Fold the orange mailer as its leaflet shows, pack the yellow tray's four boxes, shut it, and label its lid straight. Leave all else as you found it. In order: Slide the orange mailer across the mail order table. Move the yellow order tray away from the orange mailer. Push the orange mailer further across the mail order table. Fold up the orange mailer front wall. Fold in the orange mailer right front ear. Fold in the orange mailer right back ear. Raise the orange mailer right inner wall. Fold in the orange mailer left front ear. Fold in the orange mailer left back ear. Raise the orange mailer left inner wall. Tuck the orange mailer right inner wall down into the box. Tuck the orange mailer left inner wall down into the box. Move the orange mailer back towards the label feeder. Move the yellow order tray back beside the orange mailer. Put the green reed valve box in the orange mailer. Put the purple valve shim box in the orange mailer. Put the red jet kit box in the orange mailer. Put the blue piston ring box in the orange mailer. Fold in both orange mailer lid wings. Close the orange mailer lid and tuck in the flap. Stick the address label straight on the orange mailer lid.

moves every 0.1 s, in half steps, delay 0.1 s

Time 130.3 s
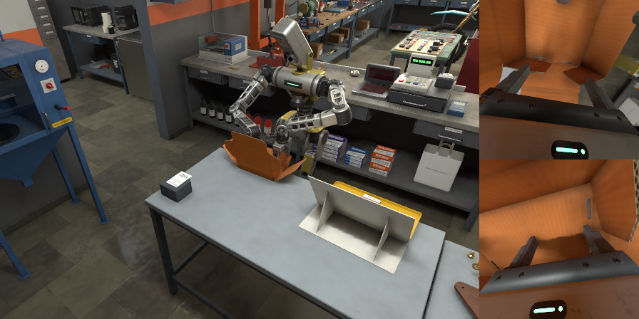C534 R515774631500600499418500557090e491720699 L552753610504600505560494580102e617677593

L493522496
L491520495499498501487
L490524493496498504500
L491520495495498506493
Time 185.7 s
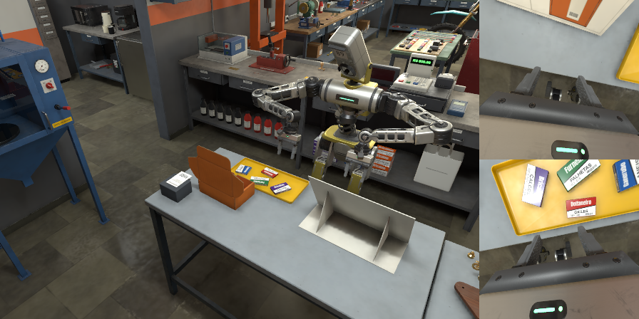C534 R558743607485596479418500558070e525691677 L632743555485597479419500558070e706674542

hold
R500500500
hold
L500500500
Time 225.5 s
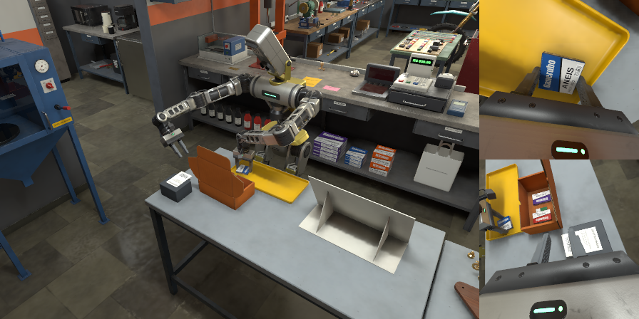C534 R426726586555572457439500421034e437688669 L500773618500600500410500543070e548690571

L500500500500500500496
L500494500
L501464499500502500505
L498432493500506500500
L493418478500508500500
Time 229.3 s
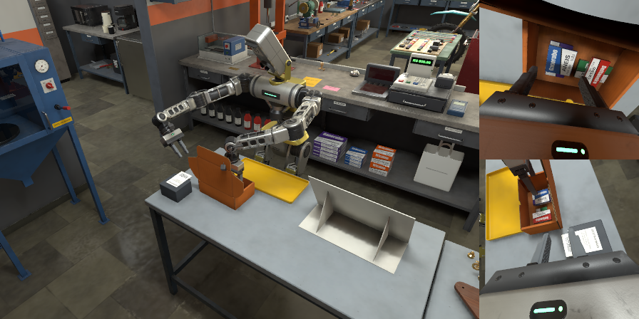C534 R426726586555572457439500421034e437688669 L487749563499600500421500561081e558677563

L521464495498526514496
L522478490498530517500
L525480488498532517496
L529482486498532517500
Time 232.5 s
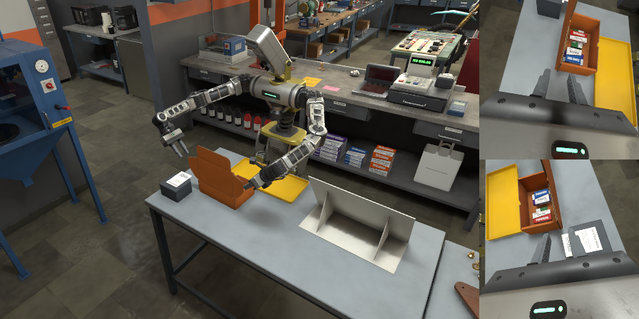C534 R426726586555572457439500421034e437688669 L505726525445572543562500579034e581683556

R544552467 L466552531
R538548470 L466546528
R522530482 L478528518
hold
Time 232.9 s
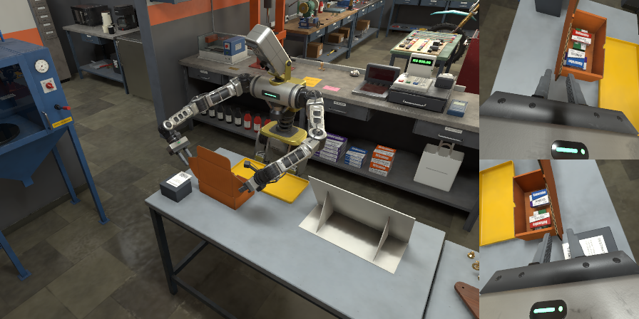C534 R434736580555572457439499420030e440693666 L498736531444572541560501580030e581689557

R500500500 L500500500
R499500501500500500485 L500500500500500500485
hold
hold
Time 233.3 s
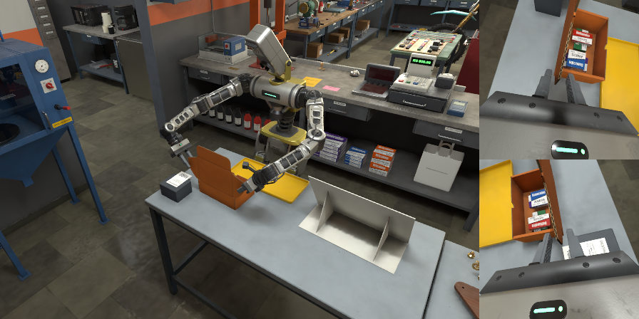C534 R435737579555572457439499420017e440694666 L497737532444572541560501580017e581689557

hold
R500500500500500500485 L500500500500500500485
hold
R501500501500502500500e495494509 L501500501500496500500
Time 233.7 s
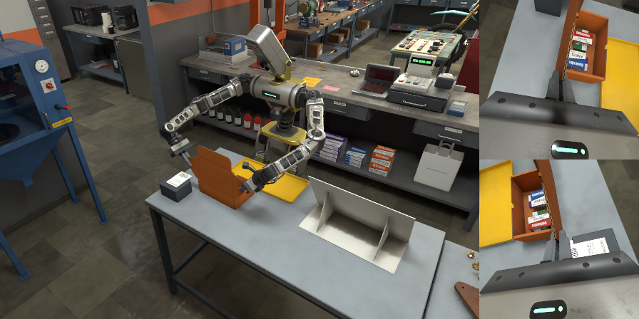C534 R435737579555572457439499420004e440694666 L497737532444572541560501580004e581689557

R504500504500516500500 L504502504500484500500
R508500510500530500500 L508502510500472500500
R512500511500536500500 L509502514500464500500
R512500511499536499500 L509502514500464500500e564488498
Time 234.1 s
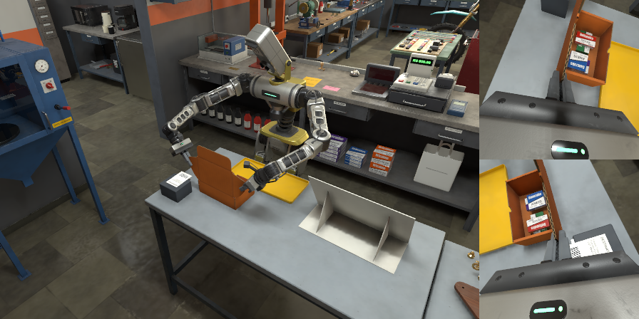C534 R436737580549572451430499428002e437695674 L498737533440572534551502586002e589689557

R513502509499536499500 L506502514501464501500
R513502509500536500500 L506502514500464500500
R515502508500536500500 L505502515500464500500
R515502508500536500500 L503502514500464500500
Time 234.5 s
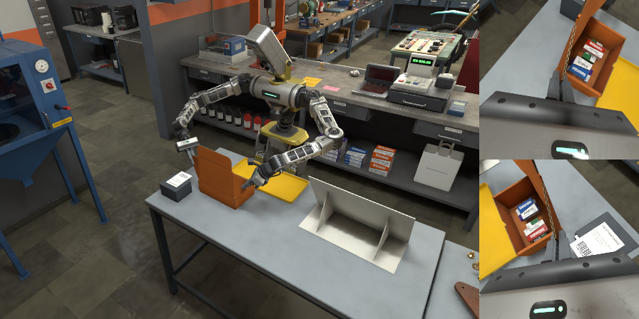C534 R438737583534571438413498450002e434696687 L499737536432571516525502597002e602687557

R516502506499536499500 L502504515500464500500
R516502506499536499500 L502504515500464500500
R516502504499536499500 L502504515501464501500e508480500
R517502502499536499500 L499504516501464501500e499488499
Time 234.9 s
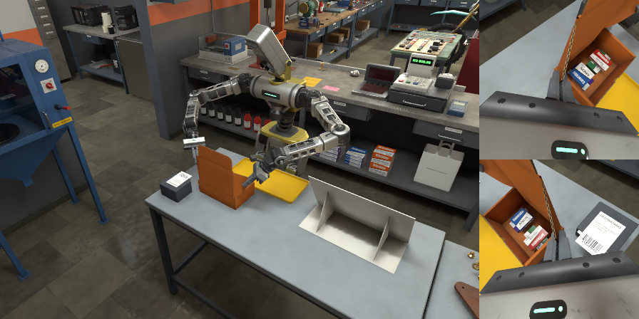C534 R442737584515570430403497476002e432695695 L500737539429570496497504600002e608683558

R517502502499538499500 L498504517501464501500
R516502501499536499500 L496504516501464501500
R515504498499536499500 L495504514500464503500
R515504498497536500500e509522478 L495506514500464503500
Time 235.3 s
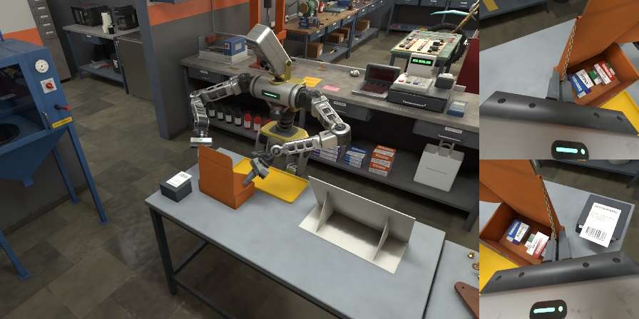C534 R445738585497569427400497501002e433697695 L500737543431569479474503596002e608684558

R515504498497536500500 L494506513500464503500
R514502497496536499500 L494506513500464503500
R515502495496536499500 L492506512500464503500
R514502494496536499500 L491506513499464504500e453520498
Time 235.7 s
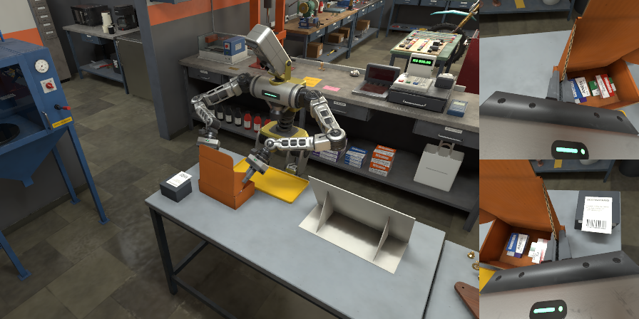C534 R449738585474566429405497532002e436703690 L499738546438566457445503584002e603690558

R514504494496536499500 L491506510500464506500e450522501
R514504494494536500500 L491506510500464506500e446528505
R514504494493534499500 L489506509500464506500e445528507
R513504495492532500500 L491506510497468506500e448526509
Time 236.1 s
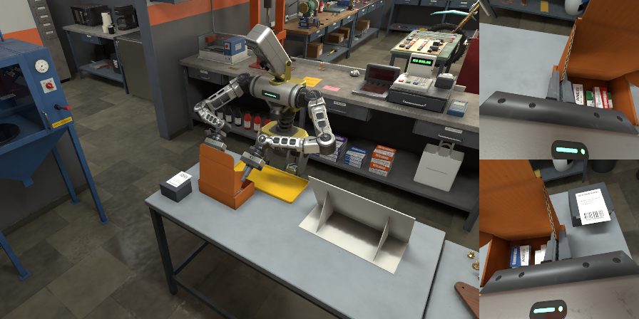C534 R452739583455563436418499557002e441710681 L497738549449563441424501566002e593695558

R511510502485518508500 L499512510488482513500e476528511
R509518511477502517500 L509520511477496519500
R511522515474496522500 L515522511471502520500
R509522514474496522500e508522529 L513524509471504520500
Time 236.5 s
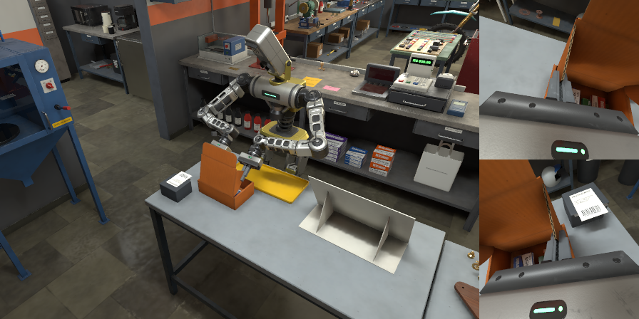C534 R455741584443551436426503568002e445716679 L496741552452551429416497554002e587702560

R508524512473496524500e510522525 L512526508471504520500
R506522511476496524500 L510524509473502518500
R503514508485498513500 L506516505485500511500
L503506503496500502500
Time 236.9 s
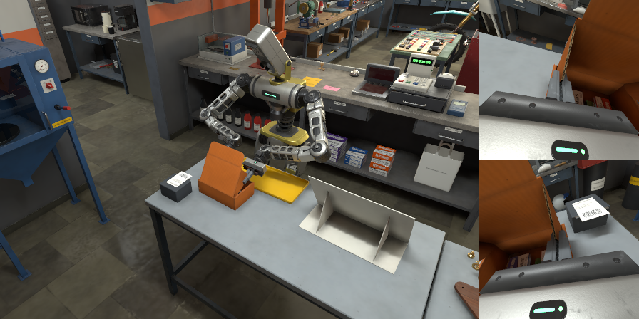C534 R457746587438526426423503564002e448721685 L499746554444526421418497557002e590710564

hold
L500502500500500500500
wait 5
R499498499
hold
hold
hold
L500502500500500500510
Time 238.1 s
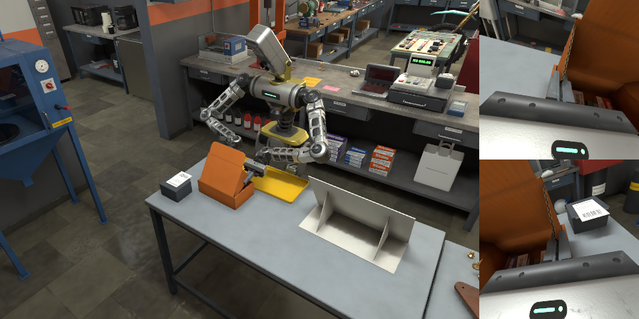C534 R457746587438524425423503564002e448722685 L499746555443524421418497558002e590710564

L500502500500500500507
hold
hold
L500498500500500500507
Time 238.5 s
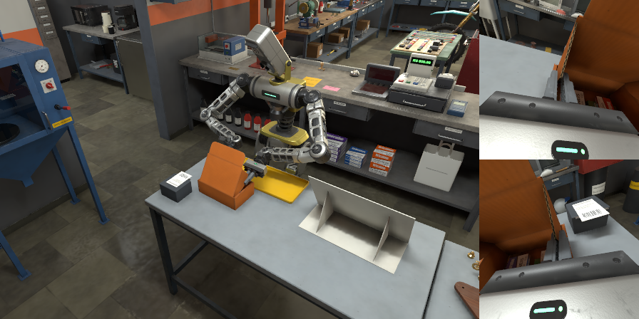C534 R457746587438525425423503564002e448722685 L499746555443524421418497558009e590711564

hold
hold
hold
L509496514500498500500
L526488540500496500500e500504503
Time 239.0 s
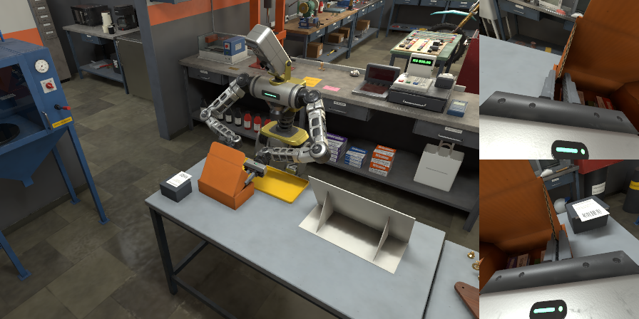C534 R457746587438525425423503564002e448722685 L499746555443524421418497558016e590710564

L535482548501502493506
L536480535502514483500
L535476513503522476505
L535472488503526473500
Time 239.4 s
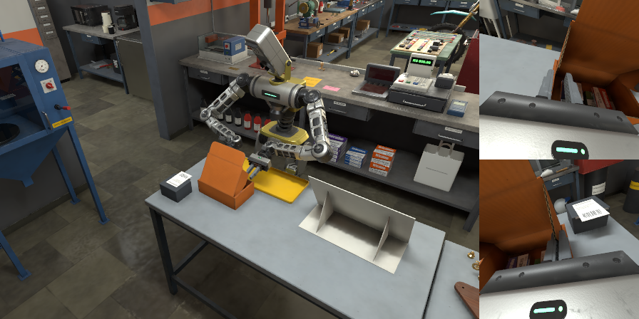C534 R457746587438525425423503564002e448721685 L506743563442528423420502560022e594709564

L537468474504526474505
L537466471506526473500
L531464472504524471506
L524460476504524474500e558426504
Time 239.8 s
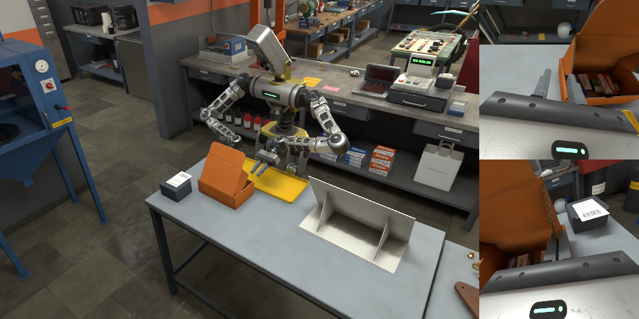C534 R457746587438525425423503564002e448721685 L513737560436541435433513573032e611694561

L518456481504526474506
L509452487504526474500
L501448490504524474505
L495444493504524471500
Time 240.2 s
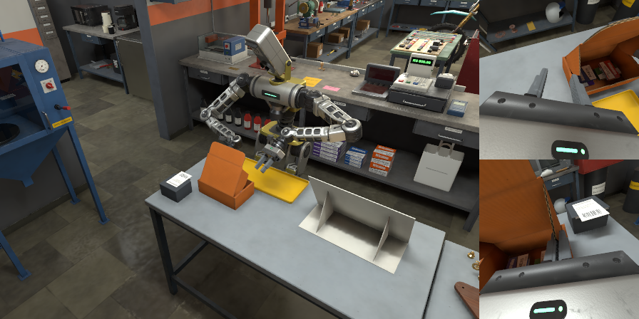C534 R457746587438525425423503564002e448721685 L518728555435556449453522585044e622679562

L494444495504526471506
L494444497504526471500
L490446499506524473505
L486452501506526473500
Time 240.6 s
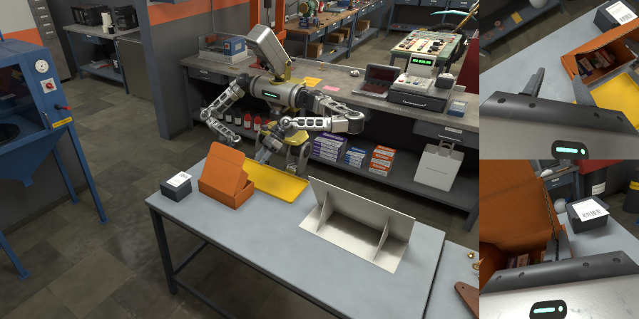C534 R457746587438525425423503564002e448721685 L517713553441572464478528593055e621669562

L480462501504526471500
L472472504503526473500
L461484507504526474500e430464488
L452496508504524474500
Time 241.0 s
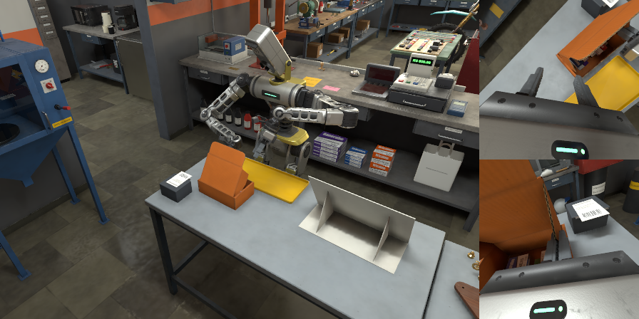C534 R457746587438525425423503564002e448721685 L512704553451584478502527596060e611662559

L447502511503524473500
L444506511503526473500
L442508510504526474500
L442508510504524474500
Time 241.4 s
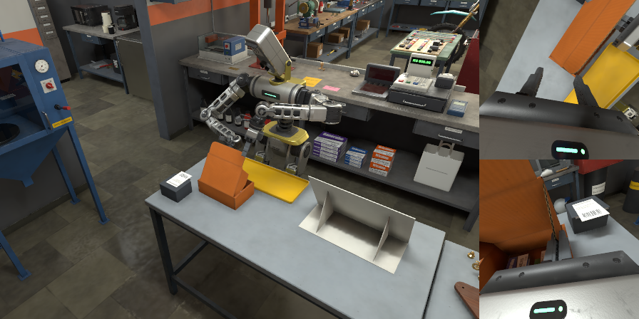C534 R457746587438525425423503564002e448721685 L501704555466593489526521594060e592656557

L444508511503524473500
L444506511503524473500
L444508511504524474497
L445510512504526474497
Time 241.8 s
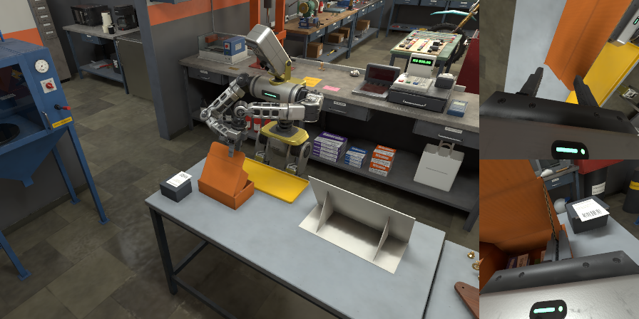C534 R457746587438525425423503564002e448721685 L488706558485599497546510588060e569656561

L439516523502520480500
L428526537501510490500e406514558
L439524534
L470510516
